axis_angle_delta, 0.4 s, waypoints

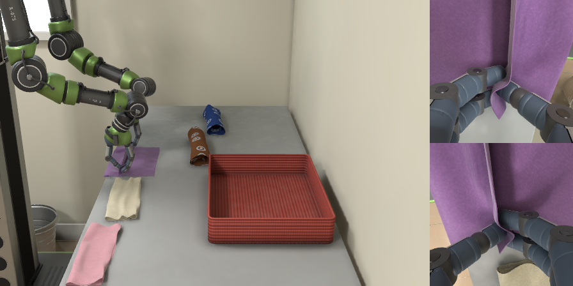R 356 -113 823, 4 0 -100, 100 -2 4, 0, tips 0 -4 141, 12 5 144, -12 8 145. L 356 99 824, 4 0 -100, -100 2 -4, 0, tips 0 2 144, 12 -4 147, -12 -5 146. Base. Camera 671 -1801 1587, 0 93 -37, 100 0 0

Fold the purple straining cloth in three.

right position: 0.9 -0.1 0.0; gripper: 1.6; thumb: 0.0 -1.5 0.4; index: 0.0 1.2 0.2; middle: 0.0 0.9 0.2
left position: 0.9 0.0 0.0; gripper: 1.3; thumb: 0.0 1.6 0.2; index: 0.0 -1.2 0.0; middle: 0.0 -1.1 0.0
base: 0.0 0.0 0.0
